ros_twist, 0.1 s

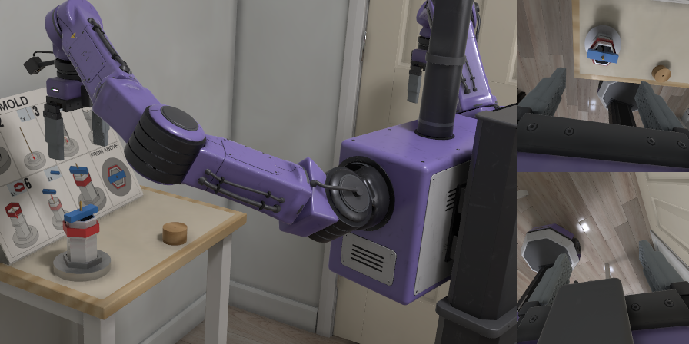R 416 -569 214, 0 0 -100, 0 -100 0, 94. L 492 431 242, -1 -1 -100, 20 -98 1, 94. Base. Camera -564 1093 648, 64 -69 -34, -71 -70 6

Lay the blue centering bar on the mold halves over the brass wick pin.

finished: true
